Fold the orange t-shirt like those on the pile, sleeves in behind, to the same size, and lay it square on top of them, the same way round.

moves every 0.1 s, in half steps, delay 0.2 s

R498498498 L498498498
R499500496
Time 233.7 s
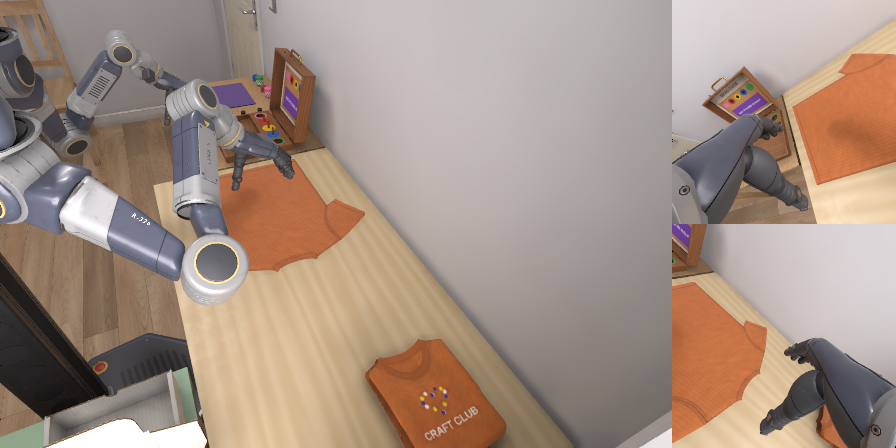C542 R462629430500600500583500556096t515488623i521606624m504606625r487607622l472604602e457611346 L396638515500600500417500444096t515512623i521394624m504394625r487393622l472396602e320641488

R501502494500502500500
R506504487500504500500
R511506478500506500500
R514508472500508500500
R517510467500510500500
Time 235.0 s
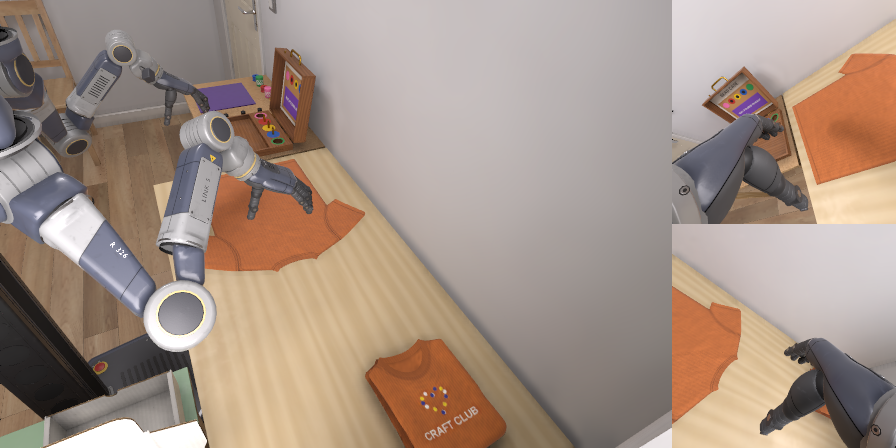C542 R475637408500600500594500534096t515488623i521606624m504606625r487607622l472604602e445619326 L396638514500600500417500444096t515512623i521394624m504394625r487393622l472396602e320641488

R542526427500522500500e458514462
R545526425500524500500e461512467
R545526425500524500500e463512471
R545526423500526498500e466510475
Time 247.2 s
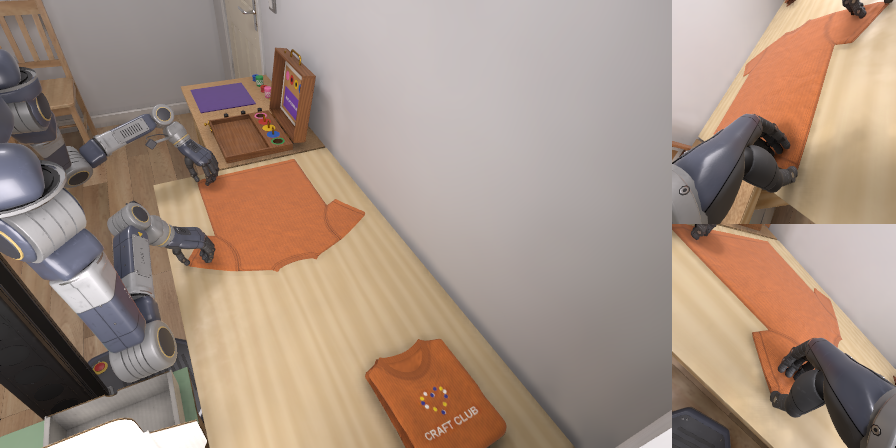C542 R409702434500600500579499562027t515526624i521567625m504568625r488568622l472570609e415670345 L392702523500600500406500534025t515473625i521433625m504433625r488433622l472431609e315664483

R502504500t500505500i500495500m500496500r500495500l500495500 L502502498t500495500i500505500m500504500r500505500l500506500
R502504500t500504500i500495500m500496500r500495500l500494500 L502504498t500495500i500506500m500504500r500505500l500506500
R500504502t500505500i500495500m500496501r500495500l500494500 L502504498t500495500i500506500m500504500r500505500l500506500
R500504502t500505500i500495500m500496501r500494500l500494500 L501504496t500495500i500506500m500504501r500505500l501506500
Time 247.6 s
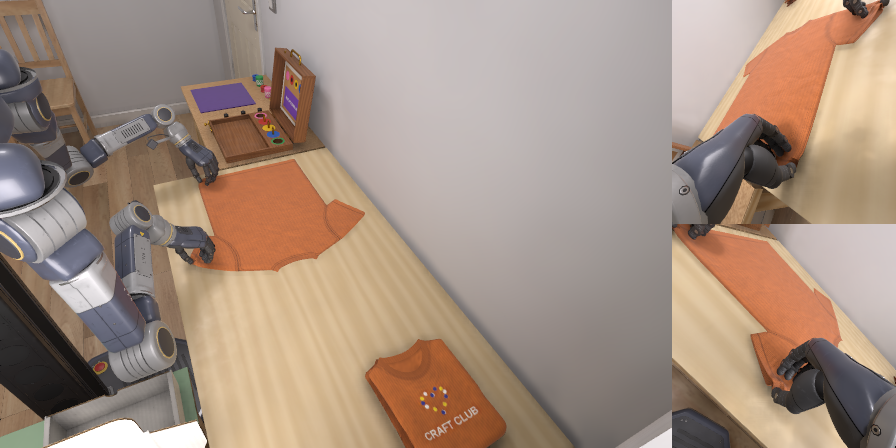C542 R410702434500600501579499562016t515531625i521562625m504563625r488562622l472564609e415670345 L393702523500600500406500534015t515468625i521438626m504438625r488439622l472438609e315664483

R502504500t500505500i500495500m500495500r500494500l500494500 L502504498t500495499i500507499m500505500r500505500l501506500
R502504500t500505500i500494500m500495500r500494500l501494500 L502504498t500494500i500507500m500505500r500505500l500506500
R502506500t500505500i500494500m500495500r500494500l501494500 L502504498i500506500m500505500r500506500l500506500
R500506500t500505500i500494500m500495500r500494500l500494500 Lt500495500i500507498m500505500r500506500
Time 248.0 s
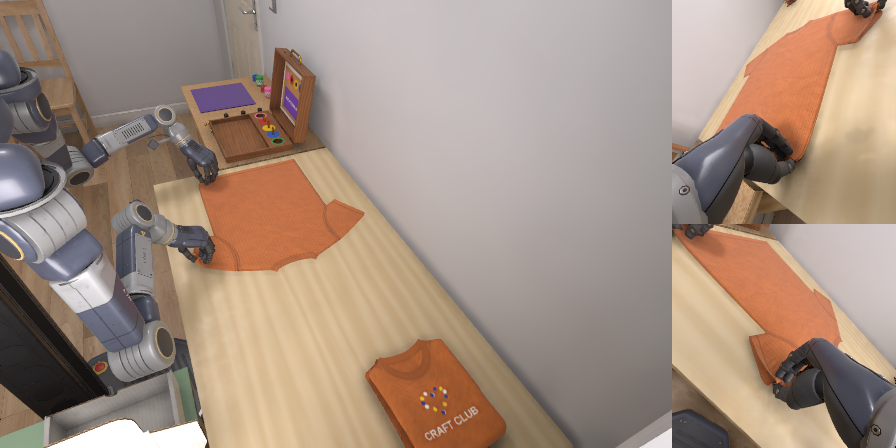C542 R411702435500600501579499562005t515536625i521556626m504557625r488555622l472556610e414670346 L394702522501600500406501534003t515462624i521445626m504443625r488446622l473446610e316664483

Rt500506500i500493499m500495500r500495499 Lt500493500m500505500r500505500
Rt500508499m500495500 Lm500505500
Rt500503499i500497499m500494500 Lt500493499m500506500
Rt500511496i499492497m500498498 Lt502483494i499509497m500506498
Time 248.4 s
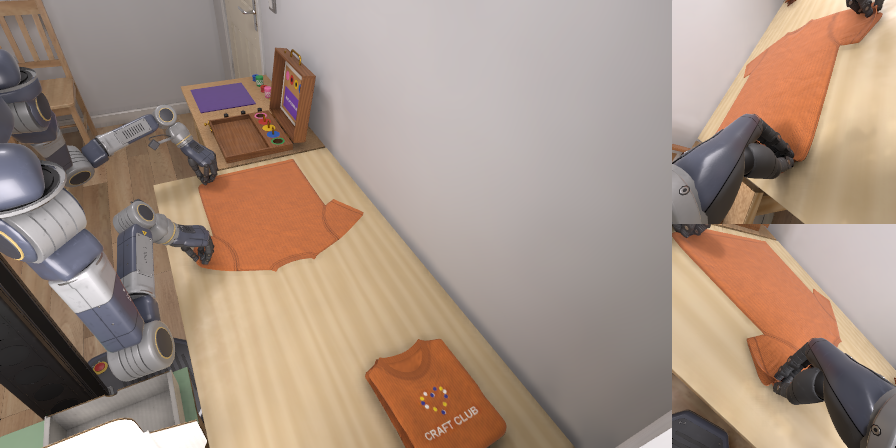C542 R411701435500600501579499562000t515538626i521552626m504552626r487548622l472549610e414670346 L395701522500600500406500534000t514459626i521450625m504448626r487452622l472450610e316664483

Rt502525490i498485494m500495496 Lt504470487i498516494m501508496
Rt504538482i497480491m501492495 Lt506461480i497522490m501510494
Rt505540479i497478489m501491495 Li497523489
hold
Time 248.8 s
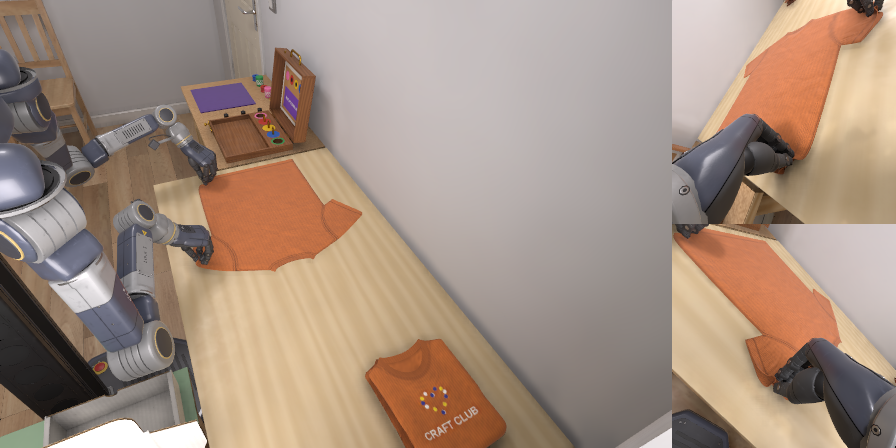C542 R411702435500600500579500562000t515539626i521551626m504550625r487547621l472549610e414670346 L395702522500600500406500534000t513454625i520449626m504452625r487453622l472451610e316664483

Rt505539480 Lt506465481
R500504498
R500500498 L498502498
R502494500i496478489 L500498498
R506484501 L500494498498498502500
